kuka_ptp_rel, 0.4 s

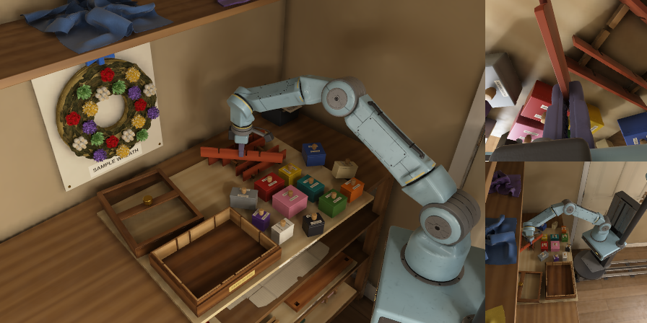R joints 25 54 20 64 -39 74 -42, 696 -177 131, 3 -1 -100, 28 -96 2, 4. Torso joints 530. Camera 243 956 1015, 29 -74 -60, -93 -37 0

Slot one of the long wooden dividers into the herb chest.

PTP_REL {A1 -9.15, A2 -4.72, A3 -6.31, A4 8.67, A5 8.16, A6 -8.08, A7 38.61}
GRIP(0.0)
